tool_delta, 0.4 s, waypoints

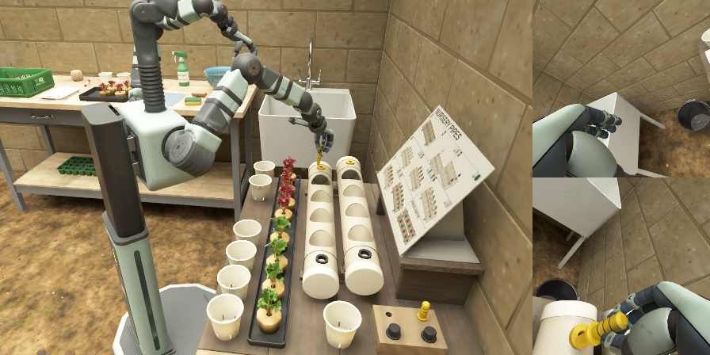R 212 604 1274, 0 100 0, 69 0 72, 7, tips 13 28 104, 19 51 106, 4 45 103, -10 43 102. L -82 313 1444, 0 100 0, -83 0 -56, 81, tips 13 10 103, 18 -89 104, 3 -90 105, -11 -90 102. Base. Camera 796, 0 50 87, 100 0 0

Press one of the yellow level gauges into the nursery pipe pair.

R499499500500500500493t505514496i498486495m500500500r500500500 L500500500500500500500 B500500500
